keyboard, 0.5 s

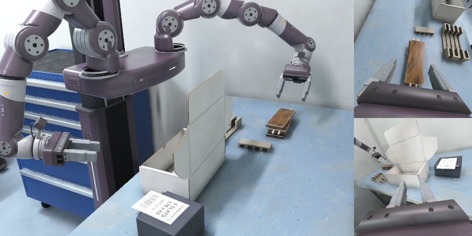R -249 435 804, 99 16 3, 1 12 -99, 35. L 419 451 1218, -38 71 -60, -84 1 54, 85. Base. Camera 571, -2 40 92, 100 5 0

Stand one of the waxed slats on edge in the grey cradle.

R> a1 f1 s2 L> a1 r1 s2 B 0 -2 0.0
